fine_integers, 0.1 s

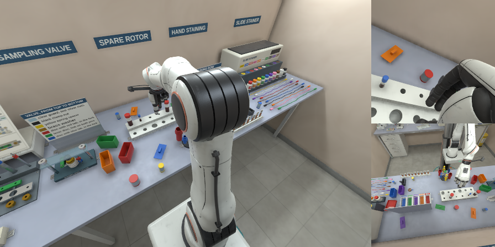R 660 -91 172, -3 1 -100, 94 -35 -4, 32, tips 31 40 177, 30 92 178, 6 95 178, -14 57 94, -31 55 84. Base. Head -32 45. Camera 11 113 702, 60 -37 -70, -52 -85 0
65996,-9131,17225,-25577,-17716,322,3161,3061,4022,17708,2969,9151,17817,563,9474,17785,-1391,5732,9377,-3063,5516,8443,0,0,0,-5511,7811

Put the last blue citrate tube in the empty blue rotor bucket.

69645,-5497,16411,-25655,-17780,108,3123,3094,3980,17701,2969,9114,17805,562,9474,17789,-1395,5738,9382,-3014,5571,8402,-11,-4,-4,-5506,7811
